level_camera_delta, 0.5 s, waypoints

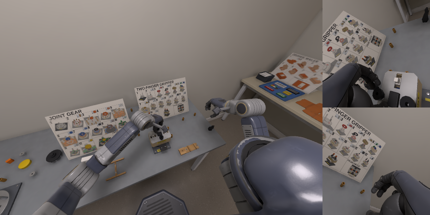R 287 473 420, -4 99 17, -17 -17 97, 35, tips 15 22 124, 24 72 126, 6 72 125, -10 40 66, -21 39 60. L -23 578 376, 0 100 0, -44 0 -90, 36, tips 19 -23 124, 23 -73 125, 6 -74 125, -10 -42 60, -22 -40 54. Base. Head -20 46. Camera 726, 0 72 70, 100 0 0

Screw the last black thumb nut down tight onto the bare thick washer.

R500500500500500500501t500500500m500500500r500500500l501500499 L499500500500499500499t496501500i501501500m500502500r500501504l501500504 B500500500
